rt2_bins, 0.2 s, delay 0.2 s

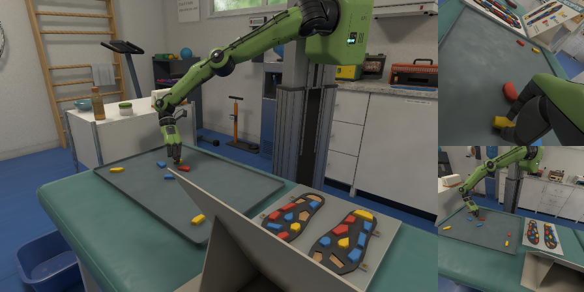R -41 -649 21, 0 -1 -100, 100 -1 0, 4, tips 15 32 124, 16 58 125, 7 43 71, -10 40 63. Base. Camera 925 -821 452, -88 32 -36, 35 94 -2

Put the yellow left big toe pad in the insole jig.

0 132 127 138 134 126 130 255 128 128 128 128 128 128 128 128 126 128 128 127 128 128 128
